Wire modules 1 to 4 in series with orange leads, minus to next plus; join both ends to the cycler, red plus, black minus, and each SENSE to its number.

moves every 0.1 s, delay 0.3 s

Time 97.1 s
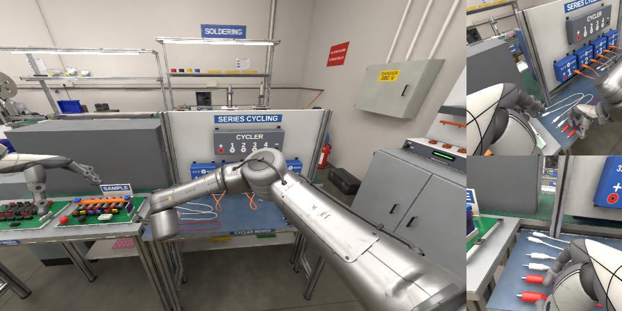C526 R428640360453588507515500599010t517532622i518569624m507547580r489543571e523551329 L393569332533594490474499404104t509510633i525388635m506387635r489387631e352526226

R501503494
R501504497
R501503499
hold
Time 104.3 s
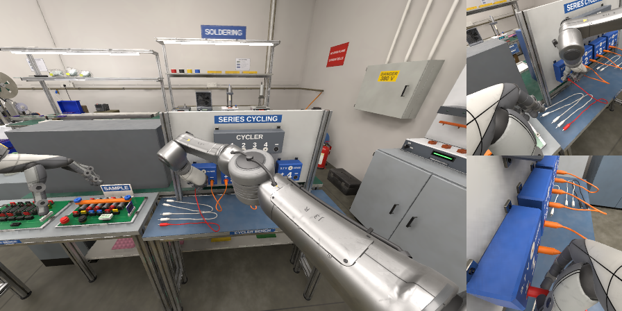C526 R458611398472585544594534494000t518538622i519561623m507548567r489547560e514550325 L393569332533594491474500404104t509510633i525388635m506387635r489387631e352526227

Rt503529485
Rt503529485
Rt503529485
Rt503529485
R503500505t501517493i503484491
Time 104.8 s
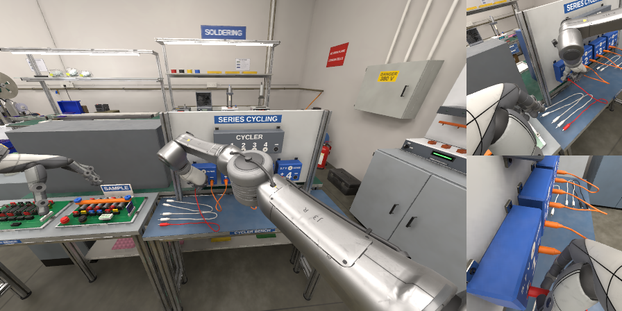C526 R458611399472585544594534494000t518538621i519561622m507548567r489547560e513550325 L393569333533594491474500404104t509510633i525388635m506387635r489387631e352527228

R502499501t500502500i500498500
R501499498t500499500i499500500
Ri499500500
R501499497t500499499i500500499
R501498495t500499500
R503495493t499496500i499504500
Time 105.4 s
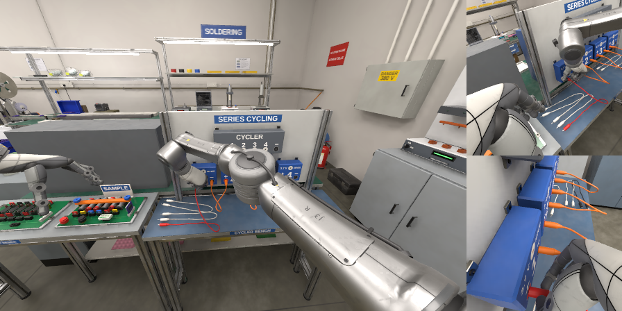C526 R458611398472585544594534493003t517536622i519562623m507548567r489547560e514549324 L393569332533594490474499404104t509510633i525388635m506387635r489387631e352526226

R505489489t499495500i499507500m500499506r500498505
R506484485500497500500i499507500
R507482481501492499500t500499501i500503501m499501508r500499506
R507483477503487497500m499500507r500499506
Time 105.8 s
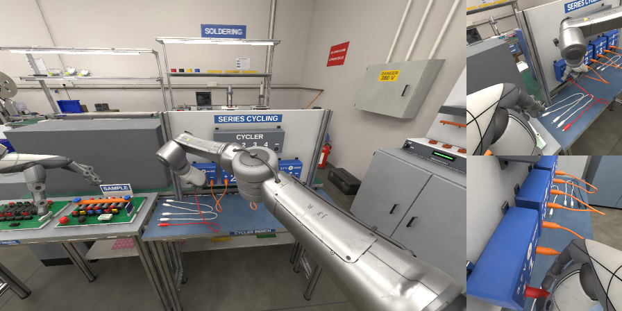C526 R459610396472585544594534493006t517534621i519565623m507548568r489547560e516548325 L393569332533594490474499404104t509510633i525388635m506387635r489387631e352526226

R504486475503484497500r500499505
R499491474503483497500m500499504
R494497475503483496500r500500502
R490503476502483496500r500500501
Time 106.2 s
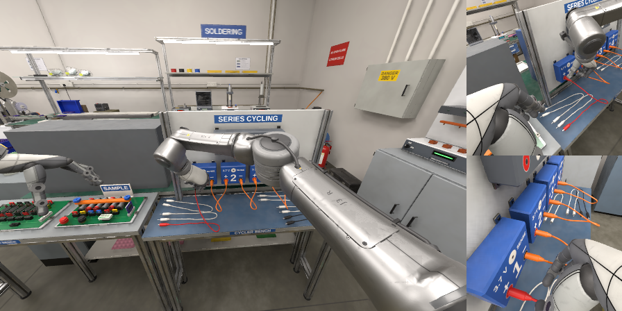C526 R460602386467584542594531511010t517532622i518570624m506547578r489544570e530538330 L393569332533594490474499404104t509510633i525388635m506387635r489387631e352526226

R487507479502483497500
R485510481503483497500
R484512484503483497500
R483514485503483497500
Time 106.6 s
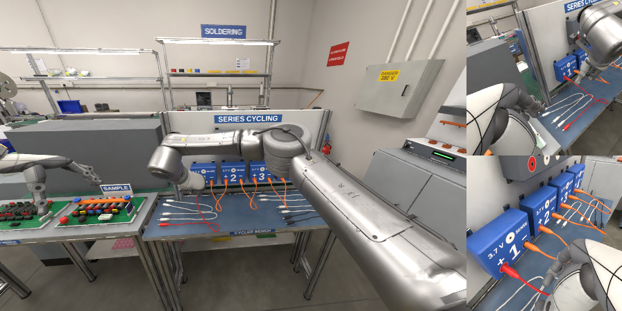C526 R456603376461585537590525537010t517532622i518570624m507547580r489544571e533535330 L393569332533594490474499404104t509510633i525388635m506387635r489387631e352526226

R483515487503483497500
R484516488504483497500
R484516490504483497500
R484517491503483497500
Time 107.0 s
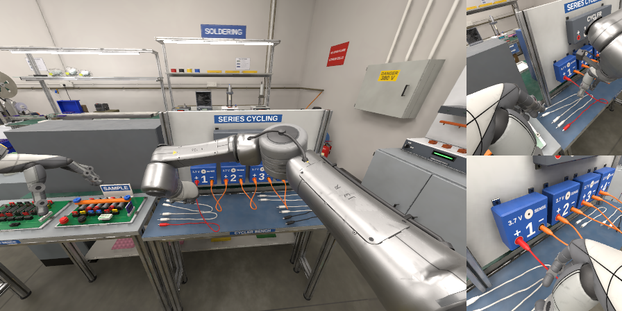C526 R448610369457585530578518560010t517532622i518570624m507547580r489544571e530537330 L393569332533594490474499404104t509510633i525388635m506387635r489387631e352526226

R485518492503484497500
R485520494503484497500
R485521496504483497500
R487521499504483497500
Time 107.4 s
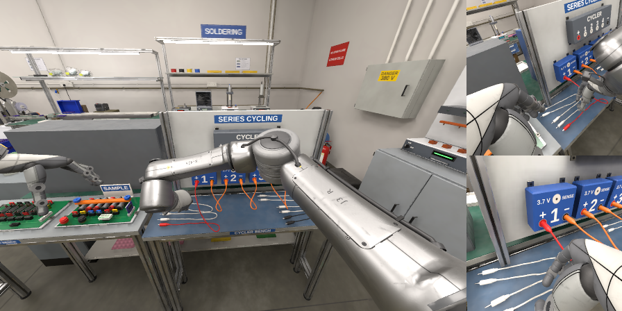C526 R441617366455586524563512577010t517532622i518570624m507547580r489544571e528539329 L393569332533594490474499404104t509510633i525388635m506387635r489387631e352526226

R490522502503483497500
R493523507503484498500
R496522511503485498500
R499517510503489498500
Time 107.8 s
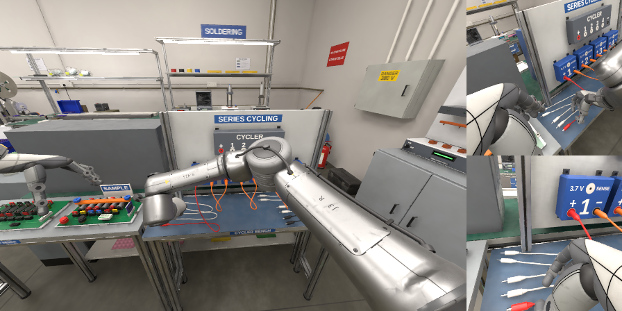C526 R434628365454588515539504592010t517532622i518570624m507547580r489544571e525545329 L393569332533594490474499404104t509510633i525388635m506387635r489387631e352526226

R500508505
hold
R502499499500500501500
hold
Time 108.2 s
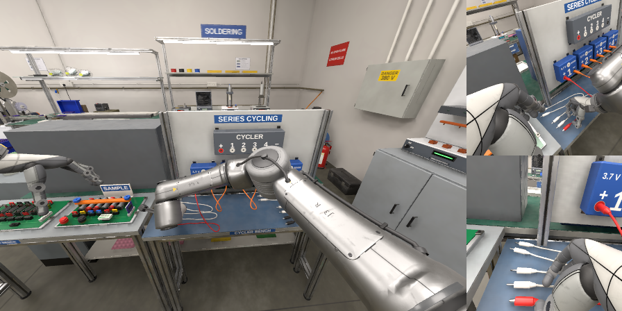C526 R432636368455588511524500597010t517532622i518570624m507547580r489544571e525550329 L393569332533594490474499404104t509510633i525388635m506387635r489387631e352526226

R501499499500500500500
hold
hold
R501498499500494500500
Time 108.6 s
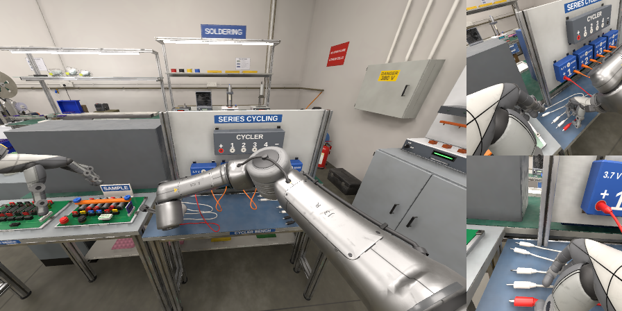C526 R432636368454588511523500597010t517532622i518570624m507547580r489544571e526550330 L393569332533594490474499404104t509510633i525388635m506387635r489387631e352526226

R502498500500488500500
R503499500500487500500
R501500500500488500500
R494506499500492500500
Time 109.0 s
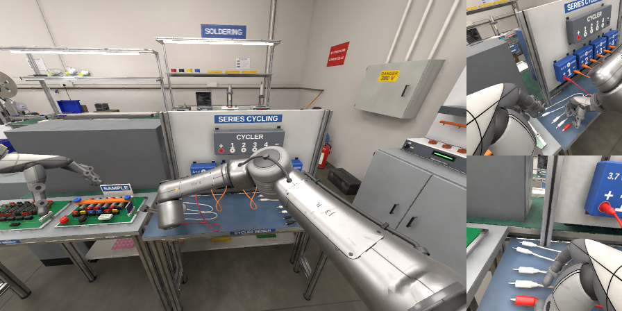C526 R432636368454588508517500599010t517532622i518570624m507547580r489544571e526550330 L393569332533594490474500404104t509510633i525388635m506387635r489387631e352526226

R488511499
R488513498
R492511498
R497506496
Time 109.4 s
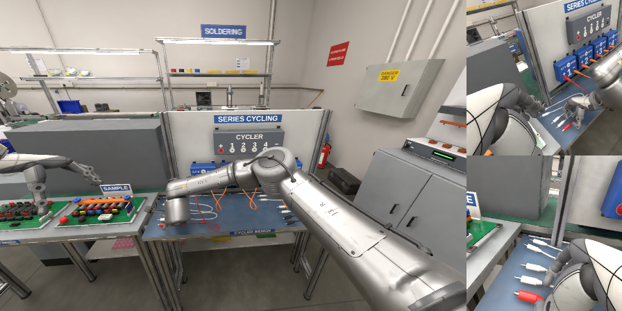C526 R430638368454589501503500600010t517532622i518570624m507547580r489544571e529551331 L393569332533594490474499404104t509510633i525388635m506387635r489387631e352526226

R500502494
R501503495
R501504496
R501503498
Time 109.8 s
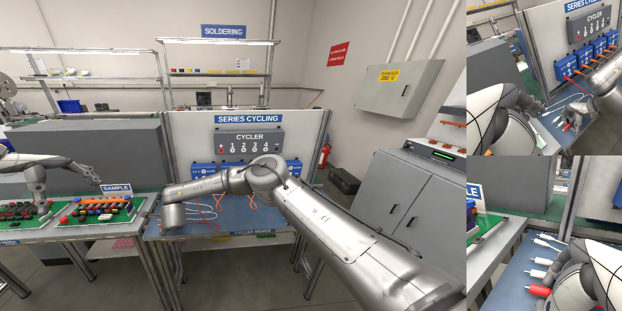C526 R427642367454589501503500600010t517532622i518570624m507547580r489544571e525556329 L393569332533594490474499404104t509510633i525388635m506387635r489387631e352526226

Ri499500500
Rt500499500
Ri499500500
hold
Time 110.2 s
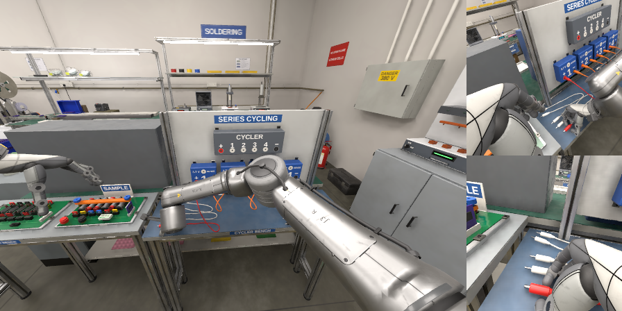C526 R427643366453588502503500600010t517532622i519570624m507547580r489544571e525556330 L393569332533594491474500404104t509510633i525388635m506387635r489387631e352526226

Rt500499501
hold
Rt500503501i500497501
R501502499t501504501i501496501
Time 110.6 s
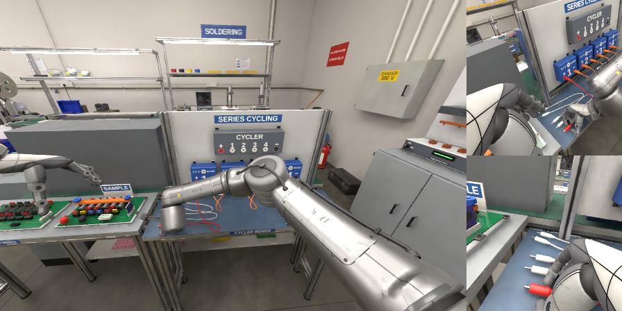C526 R427643367453588502503500600010t517532622i518569623m507547580r489544571e525556330 L393569332533594490474499404104t509510633i525388635m506387635r489387631e352526227

Ri501495500
Rt501505500i501495500
Rt501505500i500495500
Ri500498500
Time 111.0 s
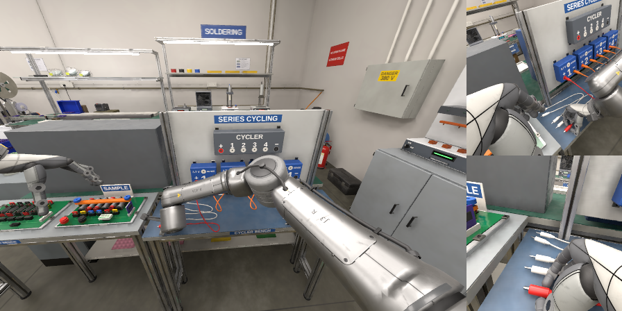C526 R427643367453588502503500600005t517535622i519567624m507547580r489544571e525556330 L393569332533594491474500404104t509510633i525388635m506387635r489387631e352526227

Rt500504499i500495498m500500499r500500499
Rt501512495i502488493m500500497r500500497
R501499499t502519492i504481489m500500496
R501495499t502519492r500500497
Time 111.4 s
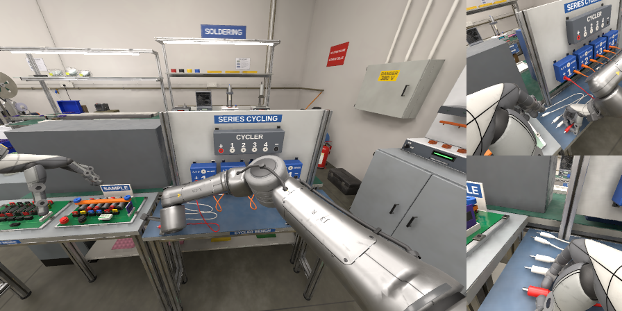C526 R427643367453588502503500600001t518538622i519564624m507547580r489544571e525556330 L393569332533594490474499404104t509510633i525388635m506387635r489387631e352526227

R502484499499502501500t502519493m500500497r500500497
R505472500498506502500t501513495i503488494m500500497r500500497
R510465501498511502500t500507498i501493498m500500497r500500497
R515463502497515502500t500509497i501491496m500500497r500501497
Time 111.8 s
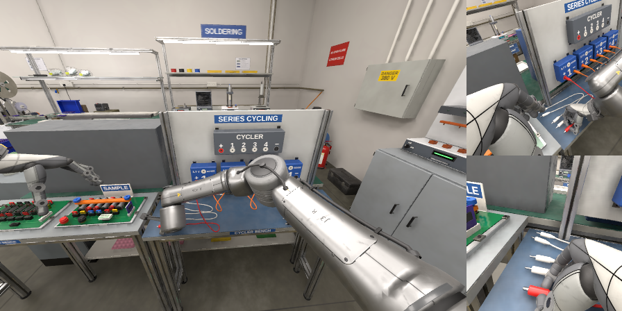C526 R427642366453588501503500600000t518539621i519562622m507547576r489544568e525556329 L393569332533594490474499404104t509510633i525388635m506387635r489387631e352526226

R520463504496517503500t500511496i501488494m500500497r500501497
R523465505496517503500t501514495i503486493m500500497r500501497
R526467505496517502500t501516494i503484492m500500497
R527468506496518502500t501518492i503483490m500501498r500501498
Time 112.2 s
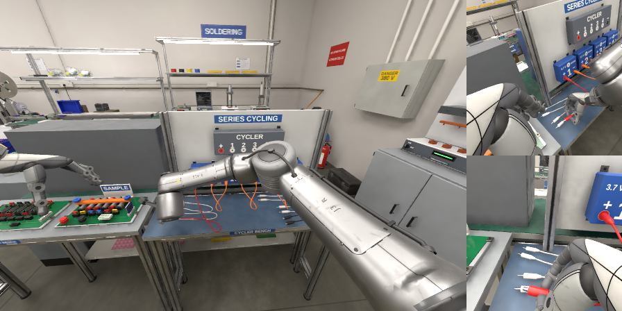C526 R432627368451587507521505598000t518539622i519563623m507547572r489544564e529547330 L393569332533594490474500404104t509510633i525388635m506387635r489387631e352526226

R528469506496518503500t502519491i504482489m500501498
R529470506497518503500t501519491m500501499r499501499
R530470506496517502500t502520491i500481490m500501499
R529470506496517502500t502520492
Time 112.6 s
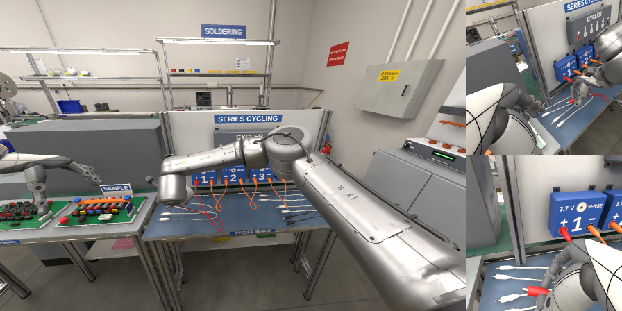C526 R442613371450585515546511588000t518539622i523562623m507548569r489546561e535537331 L393569332533594490474499404104t509510633i525388635m506387635r489387631e352526226

R530472507496518502500t502520491
R530472507496518503500t502520491
R531471508496518503500t502521491
R531472509496518502500t502520491
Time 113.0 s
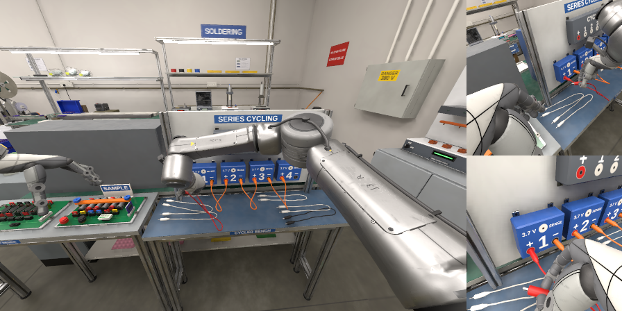C526 R455600374451584524567518572000t518539622i519562623m507549568r488546560e543529331 L393569332533594490474499404104t509510633i525388635m506387635r489387631e352526226

R531473509496518502500t502520491
R531473510497518503500t502520491
R530473511497517503500t502521491
R530473512496517502500t502520492i504482490
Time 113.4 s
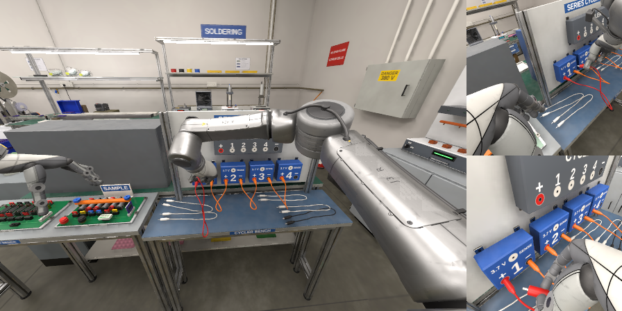C526 R468588378455584531582525551000t518539622i519562623m507549568r488546560e550523330 L393569332533594490474499404104t509510633i525388635m506387635r489387631e352526226

R529475515496518502500t501518492i503484491
R526476519496518503500t501517493i503485492
R520482521497515502500t502519491i504483490
R513490523498511501500t502521491i504481489
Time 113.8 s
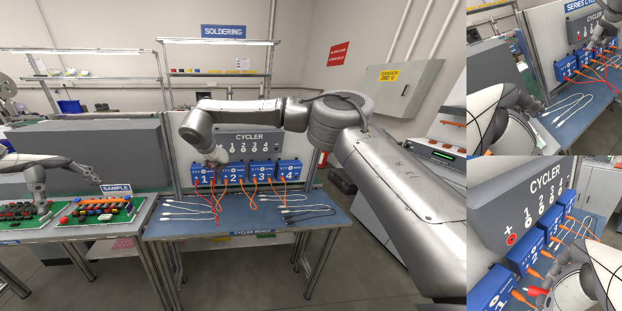C526 R481577384461584538592531526000t518539622i519562623m507549568r488546560e556519329 L393569332533594490474499404104t509510633i525388635m506387635r489387631e352526226

R506496516499506501500t502521491
R502498506t502520491
Rt502520491i504482490
R502498498501500500500t501514494i503487493r500501500
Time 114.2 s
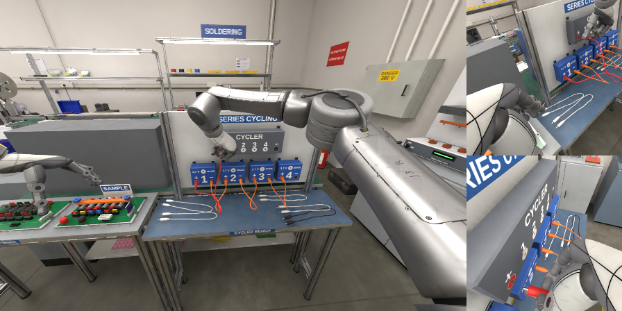C526 R489571394467585541594534505000t518539622i519562623m507549568r488546560e555518329 L393569332533594490474499404104t509510633i525388635m506387635r489387631e352526226

Rt500509497i502492497m500500499
R501500499t500509497
Rt500509497
Rt500509496
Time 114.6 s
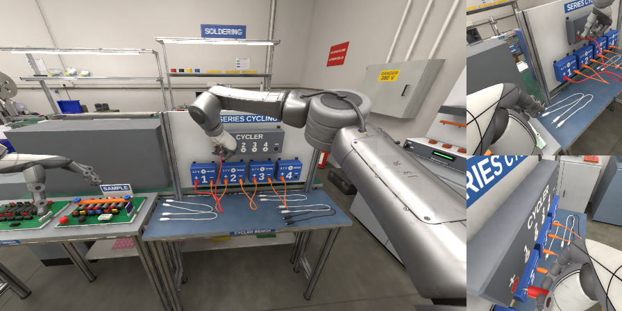C526 R489570394467584542594534505000t518539622i520562623m507549568r488547560e554518329 L393569332533594491474499404104t509510633i525388635m506387635r489387631e352525226

Rt500509496m500500501
Rt500509496
Rt500509497
Rt500509497
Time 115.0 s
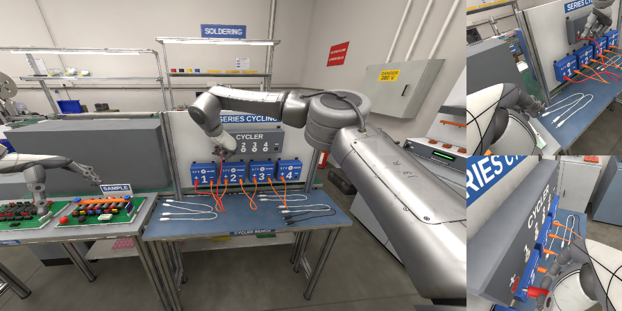C526 R489571394467584542594534505001t518539622i520562624m507549567r488547560e554518329 L393569332533594490474499404104t509510633i525388635m506387635r489387631e352526226

R501498500500502500500t500511496i501489494
R500498504498507500500t500512496
R499498507496509500500t501512496i502488494
R499498506497506500500t501514495i503486493
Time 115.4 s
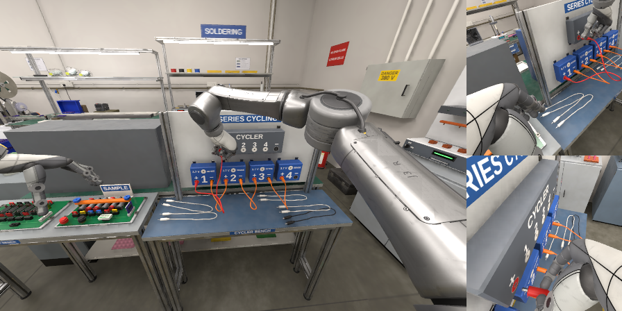C526 R489570394467584542594534505001t518539622i520562624m507549568r488547560e554518329 L393569332533594490474499404104t509510633i525388635m506387635r489387631e352526226

R500499504t501517493i503484491
R502499502t501514495i501486493
R502499502t501514495
R501499503t501517493i497485492
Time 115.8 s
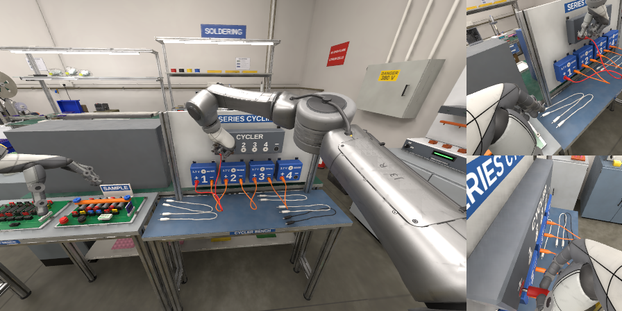C526 R488570397471586541594534494000t518539622i523562624m507549568r488547560e548520329 L393569332533594490474499404104t509510633i525388635m506387635r489387631e352526226

Rt502515494i500487493
R502499501t502517493i502485492
R502499501t502520491i504483490
R502500502t502522489i504480488
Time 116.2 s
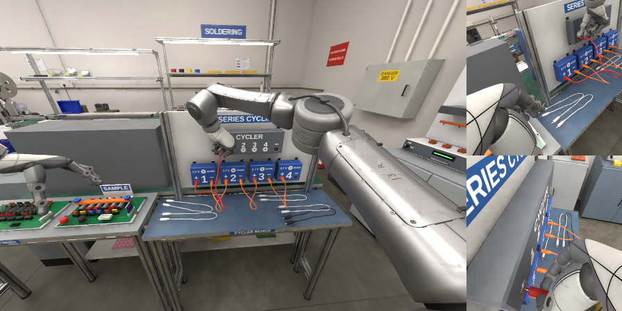C526 R488570398471586542594534494000t518539622i519561623m507549568r488547560e547520329 L393569332533594490474499404104t509510633i525388635m506387635r489387631e352526226

Rt503525488i505478486
R502501502t503526487i505477485
R503500503t503526487
R503500503t503526487
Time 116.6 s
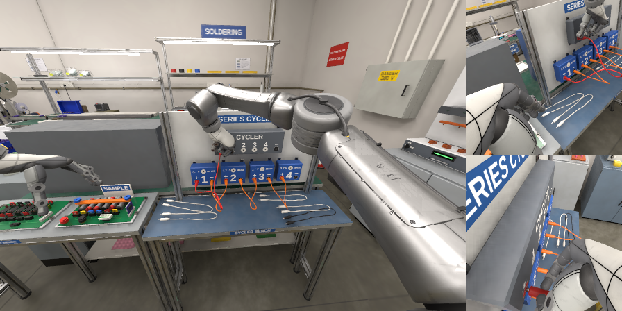C526 R488570399471586542594534494000t518539622i519561623m507549568r488547560e547520329 L393569332533594491474500404104t509510633i525388635m506387635r489387631e352526227

R503501503500500500500t503526487
R503501504t503527487
R503501504t503527487
Rt503527487
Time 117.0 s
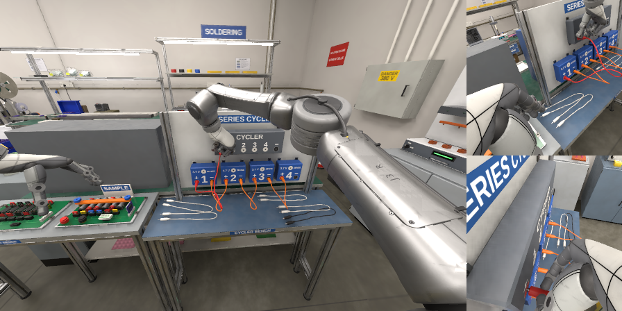C526 R488570400471586542594534495000t518539622i519561623m507549568r488547560e546520329 L393569332533594491474500404104t509510633i525388635m506387635r489387631e352526227

Rt503527487
Rt503527487i505478486
Rt503527487
Rt503527487
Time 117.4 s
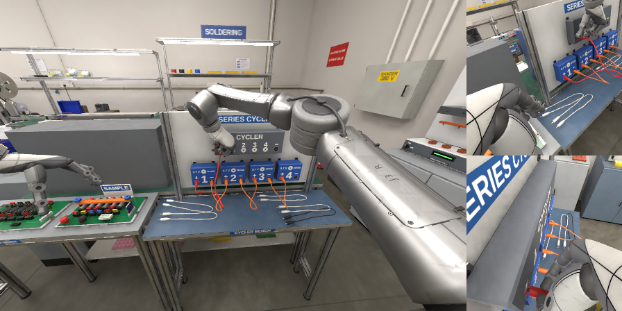C526 R488570400471586541594534495000t518539622i519561623m507549568r488547560e546521330 L393569332533594491474500404104t509510633i525388635m506387635r489387631e352526227

Rt503527487
Rt503527487
R503500502t503527487
Rt502522490i504482489
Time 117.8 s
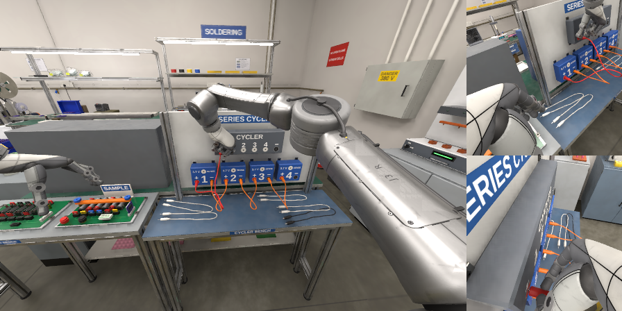C526 R488570400471586541594534495000t518539622i519561623m507549568r488547560e546521329 L393569332533594491474500404104t509510633i525388635m506387635r489387631e352526227

R502500500t501509497i502492497
R502499498t500499500i500500501
R501499497i500501500
R501499497t500499500
R501500495i500501499
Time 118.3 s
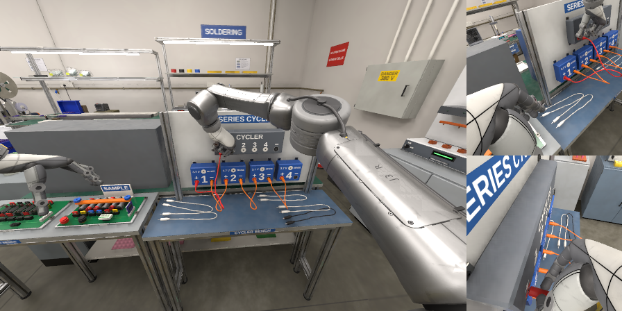C526 R488570400471586542594534495001t518538622i520561624m507549568r488547560e546520329 L393569332533594490474499404104t509510633i525388635m506387635r489387631e352526227

R502501492t500498499i500502499
R502502491t499496499i499504499
R503502492i499503500
R503501495t500498500m500499502r500499502
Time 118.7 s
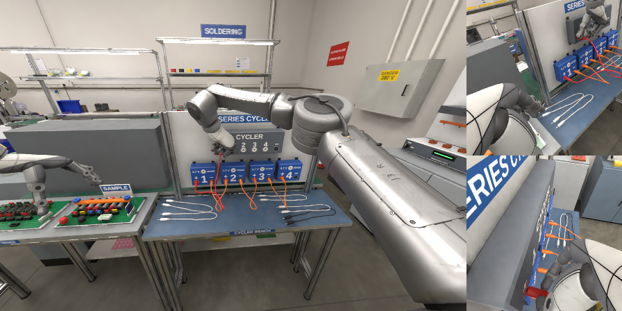C526 R488570398471586542594534494003t517537622i519563623m507549568r488547560e547520329 L393569332533594490474499404104t509510633i525388635m506387635r489387631e352526226

R502500498t500500501i500501501m500499506r501497506
Ri500501501m500498508r501497507
Rm500499508r501498507
Ri500501500m500500506r500499505
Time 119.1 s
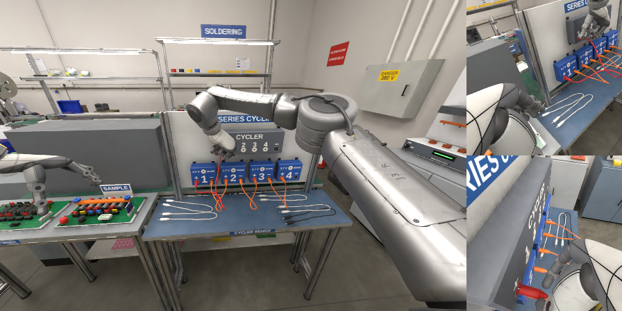C526 R489571396471586542594534494008t517533622i518567623m507548570r489546562e549520329 L393569332533594490474499404104t509510633i525388635m506387635r489387631e352526226

Rm500500502
Rm500500502r500500502
R502498498
Rr500500501
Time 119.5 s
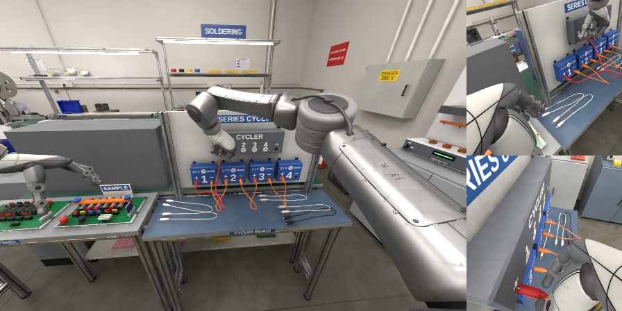C526 R489571396471586542594534494008t517533622i518568624m507547578r489543570e549520329 L393569332533594490474499404104t509510633i525388635m506387635r489387631e352526226

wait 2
R500500500t501503500i500497500
R499501501t501505500i500495500
R499501500t501505500
Rt500501500i500495500
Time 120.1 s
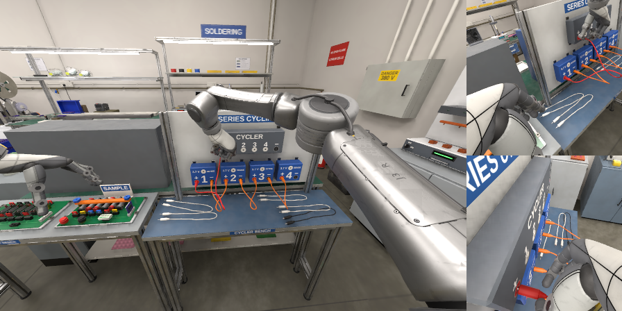C526 R489571396471586542594534494008t517533622i518568624m507547579r489543571e549520329 L393569332533594490474499404104t509510633i525388635m506387635r489387631e352526226

Rt500499500i501495500
Ri501495500
Rt501511496i502491495m500500499r500500499
Rt502518493i503485491m500500497r500500497
